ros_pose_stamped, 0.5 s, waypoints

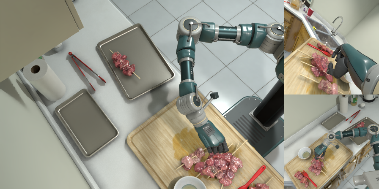R 514 16 148, 1 38 -93, 3 93 38, 10, tips 17 29 106, 18 65 108, 6 44 74, -10 40 66, -21 39 60. Camera 819 94 1248, -18 -37 -91, -79 60 -9
pose: {position: {x: 0.5139, y: 0.0156, z: 0.1484}, orientation: {x: 0.016, y: 0.981, z: 0.191, w: 0.002}}
gripper: {position: 0.0098}
thumb: {thumb_x: 0.0174, thumb_y: 0.0294, thumb_z: 0.1065}
index: {index_x: 0.0178, index_y: 0.0647, index_z: 0.1081}
middle: {middle_x: 0.0064, middle_y: 0.0437, middle_z: 0.0740}
ring: {ring_x: -0.0099, ring_y: 0.0402, ring_z: 0.0659}
little: {little_x: -0.0212, little_y: 0.0390, little_z: 0.0597}

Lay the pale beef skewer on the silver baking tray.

pose: {position: {x: 0.5067, y: -0.0146, z: 0.0487}, orientation: {x: 0.021, y: 0.981, z: 0.192, w: 0.002}}
thumb: {thumb_x: 0.0176, thumb_y: 0.0287, thumb_z: 0.1065}
index: {index_x: 0.0179, index_y: 0.0650, index_z: 0.1081}
middle: {middle_x: 0.0064, middle_y: 0.0436, middle_z: 0.0736}
ring: {ring_x: -0.0099, ring_y: 0.0404, ring_z: 0.0659}
little: {little_x: -0.0209, little_y: 0.0389, little_z: 0.0597}
